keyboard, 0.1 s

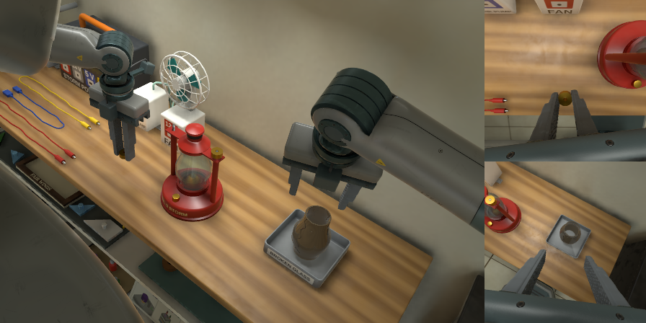R 181 501 490, 12 92 37, 95 0 -30, 72. L -207 695 769, 0 100 0, 87 0 -49, 23. Camera 793, 7 67 74, 99 -11 0

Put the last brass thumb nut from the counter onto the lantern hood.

L> d1 r26 q9 x22
